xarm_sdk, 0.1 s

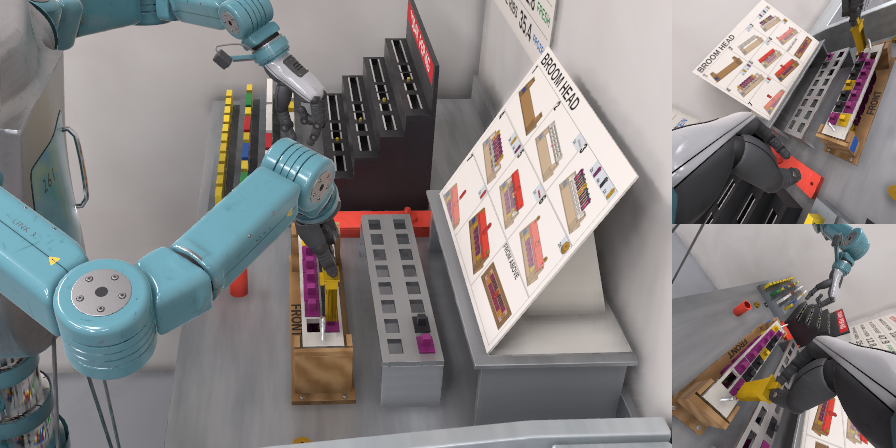R 520 -135 196, 30 -1 -95, 1 100 0, 1, tips 15 35 124, 16 57 125, 7 44 65. L 488 237 202, 0 0 -100, -90 43 0, 9, tips 16 -30 124, 15 -64 125, 7 -44 74. Base. Camera 461 -1185 899, 5 85 -52, 100 -5 2
right.set_servo_cartesian([519.8, -134.9, 196.2, -179.7, 17.6, 179.3])
right.set_gripper_position(5)
right.move_thumb(15.2, 34.8, 124.1)
right.move_index(15.9, 57.2, 125.3)
right.move_middle(6.7, 43.6, 65.2)
left.set_servo_cartesian([488.5, 237.2, 202.5, -179.9, 0.0, -115.7])
left.set_gripper_position(78)
left.move_thumb(15.5, -30.0, 124.4)
left.move_index(15.1, -63.6, 125.1)
left.move_middle(6.7, -44.0, 74.2)
base.move(0.0, 0.0, 0.0)

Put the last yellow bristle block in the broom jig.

right.set_servo_cartesian([491.9, -130.5, 184.6, -180.0, 17.1, 179.3])
right.set_gripper_position(0)
right.move_thumb(15.9, 41.8, 122.0)
right.move_index(17.1, 49.7, 123.0)
right.move_middle(6.7, 43.5, 63.8)
left.set_servo_cartesian([488.4, 237.1, 202.7, -179.9, 0.1, -115.7])
left.set_gripper_position(81)
left.move_thumb(15.8, -30.1, 124.4)
left.move_index(14.9, -63.5, 125.0)
left.move_middle(6.6, -44.1, 74.4)
base.move(0.0, 0.1, 0.0)
